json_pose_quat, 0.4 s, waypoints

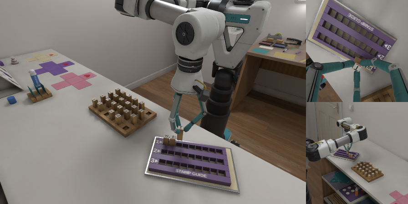R 569 40 102, 0 -1 -100, 43 -90 1, 17, tips 0 -13 199, 13 7 199, -14 8 199. Base. Camera 950 220 477, -66 -51 -56, -61 79 0
{"arm": {"position": [0.569, 0.040, 0.102], "rotation": [0.006, 0.975, 0.223, -0.004], "gripper": 0.017, "thumb": [0.000, -0.013, 0.199], "index": [0.013, 0.007, 0.199], "middle": [-0.014, 0.008, 0.199]}, "base": [0.000, 0.000, 0.000]}

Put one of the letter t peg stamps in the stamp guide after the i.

{"arm": {"position": [0.570, 0.041, 0.066], "rotation": [0.010, 0.974, 0.226, -0.006], "gripper": 0.002, "thumb": [0.000, -0.011, 0.198], "index": [0.005, 0.006, 0.197], "middle": [-0.007, 0.006, 0.197]}, "base": [0.000, 0.001, 0.000]}
